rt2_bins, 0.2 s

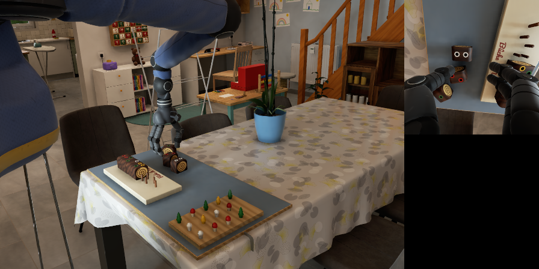R 838 -67 124, 0 0 -100, -91 42 0, 73, tips 0 -48 177, 15 47 178, -15 47 178. Camera -399 -737 670, 87 36 -34, 37 -93 -4

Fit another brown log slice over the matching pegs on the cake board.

0 135 110 118 128 127 129 132 128 128 128 128 128 128 128 128 128
